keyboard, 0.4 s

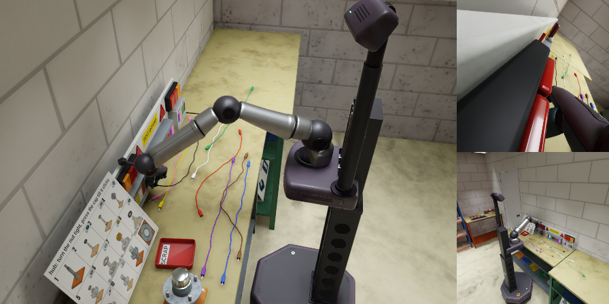R -307 1147 1241, -10 100 2, 20 0 98, 7, tips 14 36 124, 23 58 125, 6 59 124, -10 43 56, -22 42 51. Base. Camera 2070, 0 62 78, 100 0 0

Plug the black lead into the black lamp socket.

> a2 x7 thumb 1 6 -4 index 0 -2 -1 middle 0 -3 -2
